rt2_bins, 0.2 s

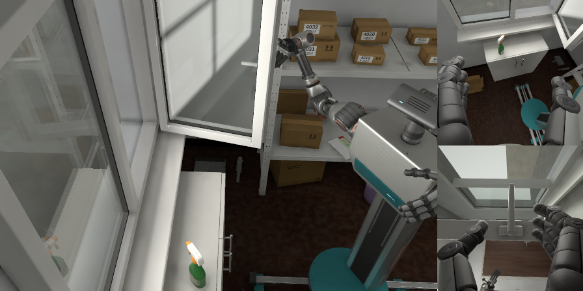R 208 -674 1400, 98 20 2, 3 -8 -100, 69, tips 0 -44 145, 23 43 146, 0 43 147, -23 43 147. L 386 239 1531, 53 -59 -61, -75 -66 -1, 126, tips 0 76 145, 23 -74 147, 0 -74 147, -23 -74 147. Camera 1137 580 2341, -34 -63 -70, -88 47 0

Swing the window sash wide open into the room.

1 128 128 128 128 128 128 114 128 128 128 128 128 128 128 128 128 128 128 128 128 128 128 128 128 128 0 128 128 128 128 128 128 128 128 128 128 128 128
